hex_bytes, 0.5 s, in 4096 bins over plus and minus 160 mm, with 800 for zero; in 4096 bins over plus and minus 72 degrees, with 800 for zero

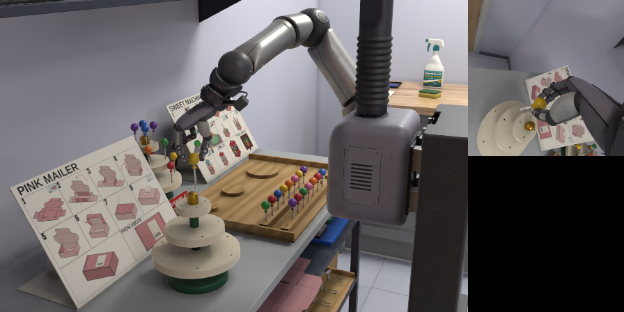R -97 350 1031, 0 100 1, -99 0 -14, 18, tips 13 23 104, 20 54 105, 4 52 105, -8 36 47. Base. Camera 676, -1 32 95, 100 3 0

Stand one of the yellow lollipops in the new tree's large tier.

8DA8357C07FC8056F4F777ED7F680A800800800800800800800800800800800800
